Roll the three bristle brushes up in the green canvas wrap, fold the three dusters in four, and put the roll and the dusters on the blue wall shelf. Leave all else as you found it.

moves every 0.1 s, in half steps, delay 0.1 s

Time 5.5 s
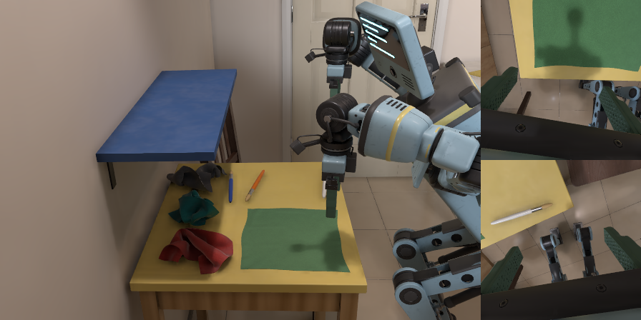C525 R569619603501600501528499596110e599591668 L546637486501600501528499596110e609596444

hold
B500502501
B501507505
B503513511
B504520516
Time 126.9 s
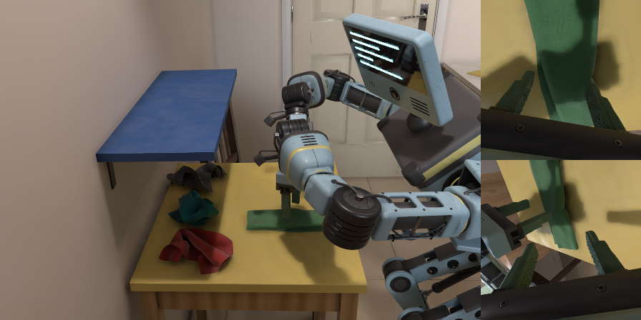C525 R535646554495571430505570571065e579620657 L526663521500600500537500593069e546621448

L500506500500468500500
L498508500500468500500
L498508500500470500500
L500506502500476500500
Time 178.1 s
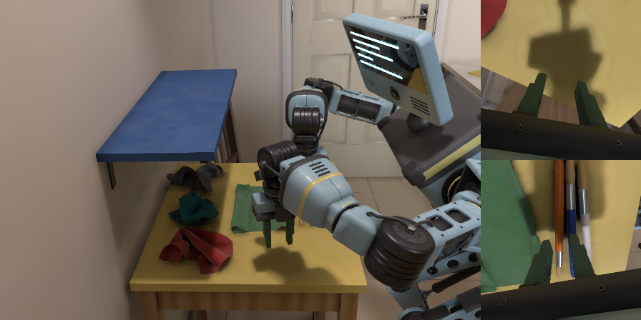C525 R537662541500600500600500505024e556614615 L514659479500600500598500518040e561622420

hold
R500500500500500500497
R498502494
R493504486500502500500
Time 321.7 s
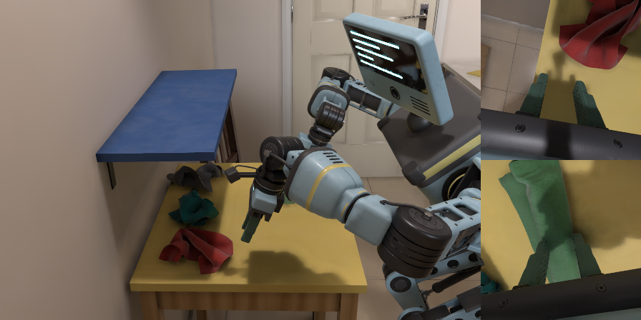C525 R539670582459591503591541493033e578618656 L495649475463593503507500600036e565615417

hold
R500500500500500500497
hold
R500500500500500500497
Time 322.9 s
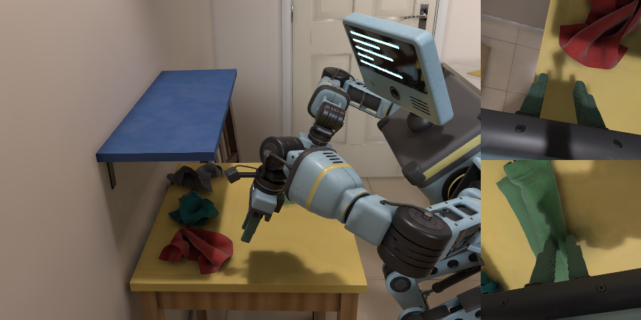C525 R539670582459591503591541493015e578618656 L495649475463593503507500600036e565615417

hold
R500500500500500500497
hold
R500502500500500500497
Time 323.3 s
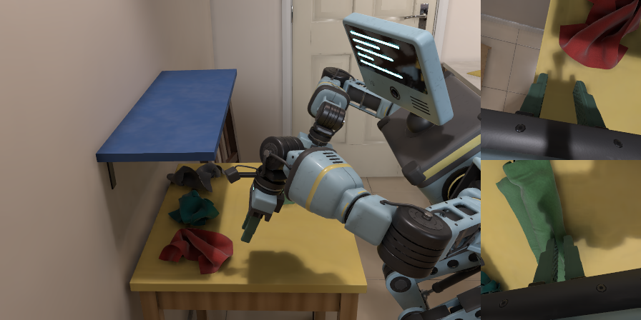C525 R539670582459591503591541493009e578618656 L495649475463593503507500600036e565615417

hold
hold
hold
hold
R498502500500500500497
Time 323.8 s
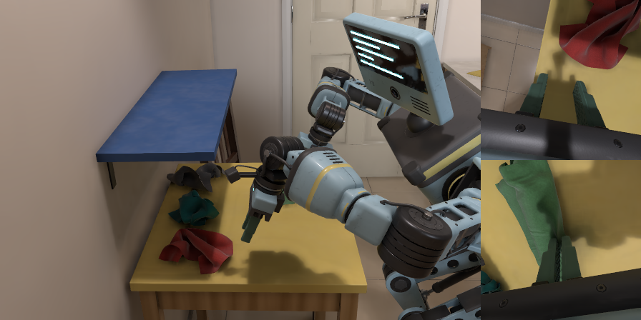C525 R539670582459591503591541493005e578618656 L495649475463593503507500600036e565615417

hold
R498498500500500496500
R500494500500500490500
R498492500499500486500
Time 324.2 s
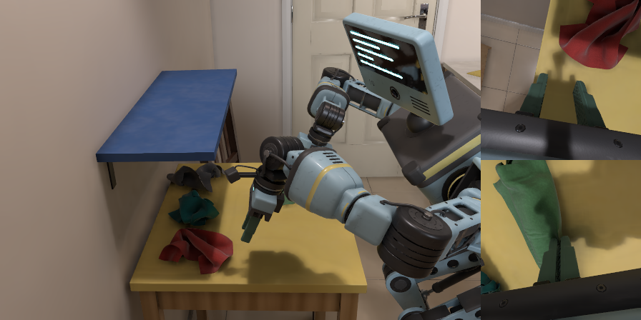C525 R538670582460592503591540493002e578618656 L495649475463593503507500600036e565615417

R496490500499500482504
R494488500497500476500e496486490
R492486500497500474500e494486488
R490486500497500474500e490496488
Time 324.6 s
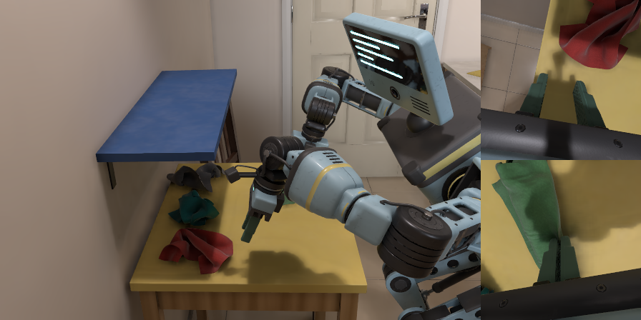C525 R538668583473596502596527493003e577616654 L495649475463593503507500600036e565614417

R490488500499498474500
R488490500499498474500
R488494500499500472500
R488494500499500472500
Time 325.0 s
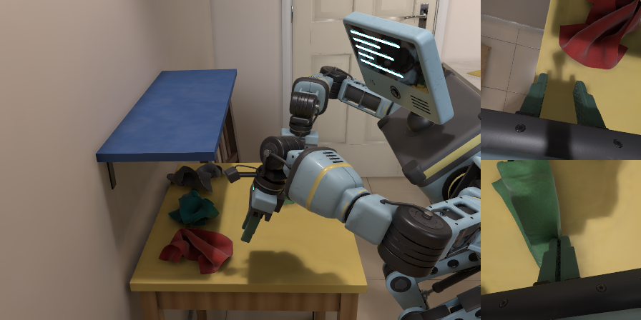C525 R535666583492600500599508493003e574616651 L495649475463593503507500600036e565614417

R488496500497500474500
R488496500497500474500
R488496502499500472500
R488496502499500472500
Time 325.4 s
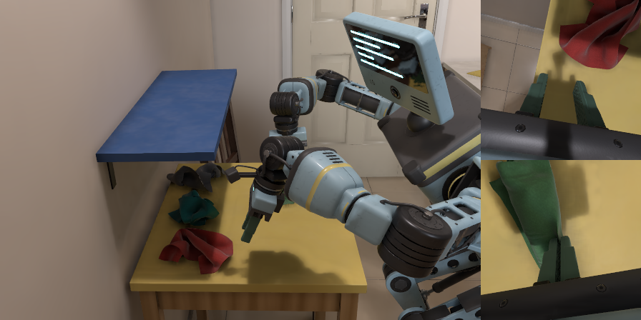C525 R532664583515599499599485493002e569617645 L495649475463593503507500600036e565614417

R488496500499500474500
R488498500499500476500
R490498500499500478500
R492498500499500484500e489498480
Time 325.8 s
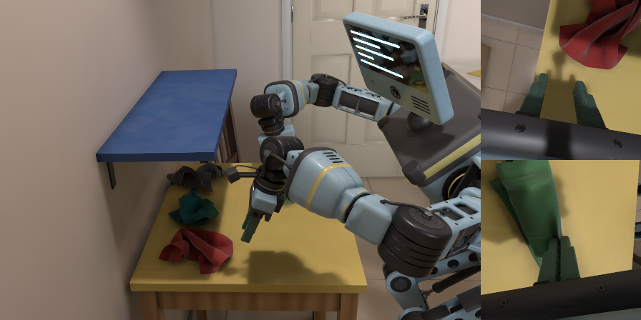C525 R530664583534594498594466493002e564619638 L495649475463593503507500600036e565614417

R494498500500500490500e495488486
hold
R500498500500500498500
R500502500
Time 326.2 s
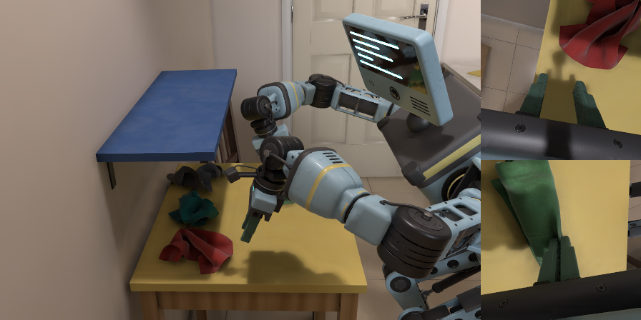C525 R529663583540592497591460493002e563618636 L495649475463593503507500600036e565615417

hold
hold
hold
hold
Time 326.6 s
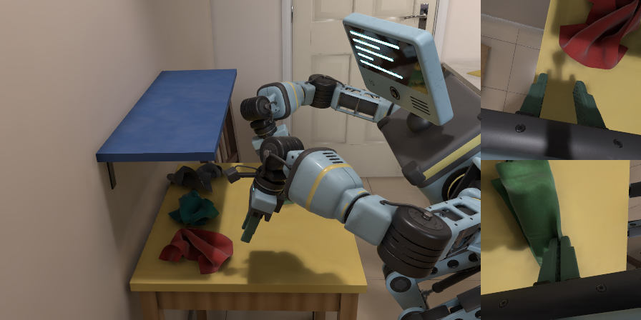C525 R529663583540591497591460493002e563618636 L495649475463593503507500600036e565615417

R498502500498500498500
R494504500
R492506500500500496500
R490506500500500494500e493496486
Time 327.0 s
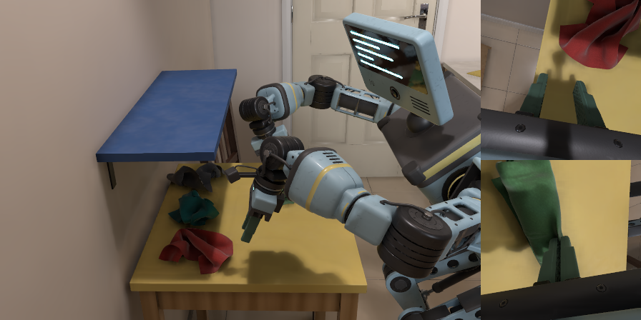C525 R528664583542591497590458493002e563619635 L495649475463593503507500600036e565615417

R488506500500500494500e493488482
R486506503500500496500e493492484
R486506501e493498486
R486506503
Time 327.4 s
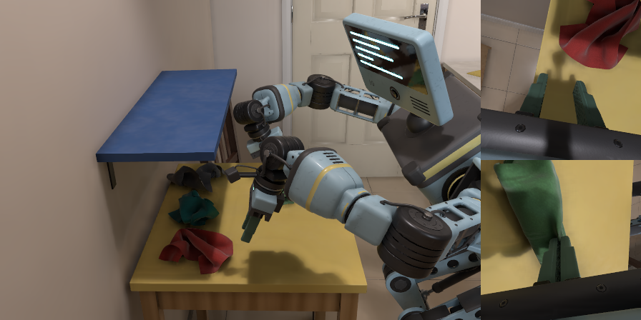C525 R525666583545589496589455493002e562617633 L495649475463593503507500600036e565615417

R490504500
R494504500
R496502500
hold
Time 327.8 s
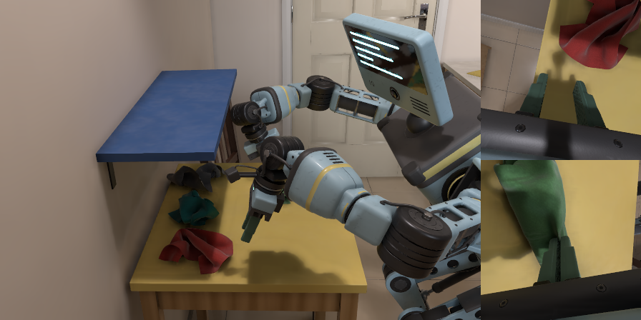C525 R523666584545589496589455493002e561618631 L495649475463593503507500600036e565615417

hold
hold
R496500500500500502510
R494500500500500506500
R492500500500500508500
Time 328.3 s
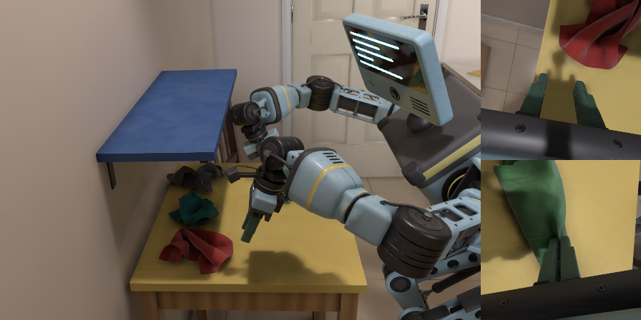C525 R523666584544590496590456493011e561618631 L495649475463593503507500600036e565615417

R492500500500500508506
R492500500500500508500
R492500500502500506500
R496500500502500504500
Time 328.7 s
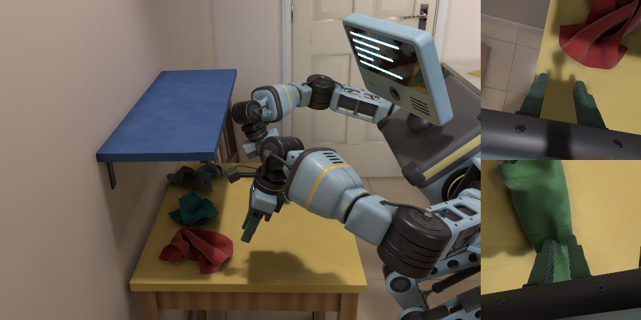C525 R521666584538592497592462493018e561617632 L495649475463593503507500600036e565615417

R498500500500500502500
R500500500
hold
hold
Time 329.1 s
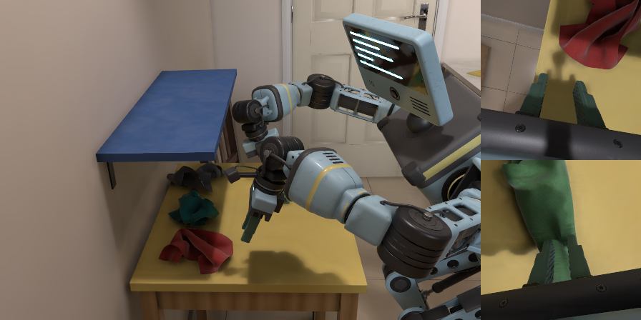C525 R521666584537593497593463493018e561617632 L495649475463593503507500600036e565615417

hold
R496500500500500506500
R490500500501500514506
R486496503501500522500
R486492501501500526509
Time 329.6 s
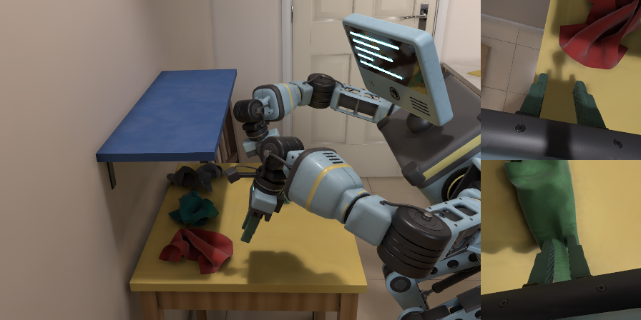C525 R519666584531595498595469493024e563616634 L495649475463593503507500600036e565615417

R492480498501494532500
R498468496501488534500
R500460494501484532500 L502500500
R500460488501480528504
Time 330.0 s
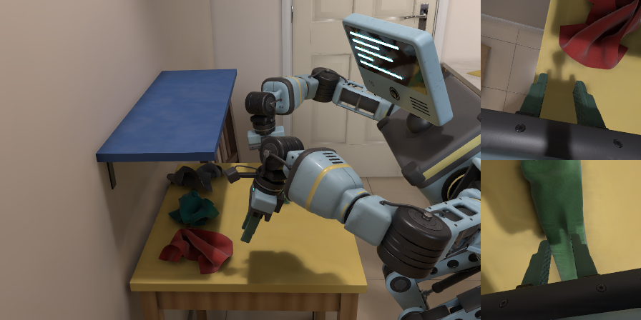C525 R518662583508600499600492499028e567611639 L495649475463593503507500600036e565615417

R497462482503474522500e512472502
R495466476505468516500
R493470468505464514500
R490474462504466512500
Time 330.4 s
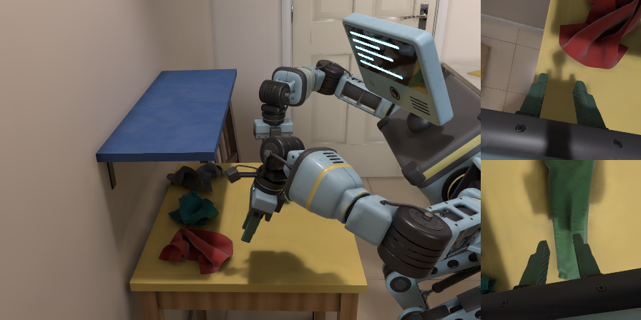C525 R517654580494600501599506516032e569607639 L495649475463593503507500600036e565615417

R490476460502470512500
R490482462502476510503
R493488470502482508500
R493492480502488506500
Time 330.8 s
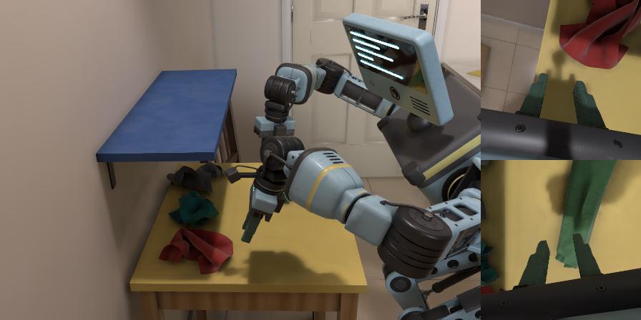C525 R515649571485599502591514539035e566604633 L495649475463593503507500600036e565615417

R498498490500492502500
hold
R500502500500500500500
R500500500
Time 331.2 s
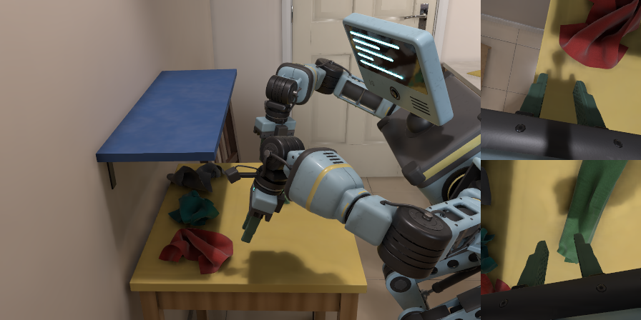C525 R514649569483598501589515544035e566604632 L495649475463593503507500600036e565615417

hold
L500500502 B500501500
L500500506 B500502500
L500500508 B500504500
L500500510 B500506500
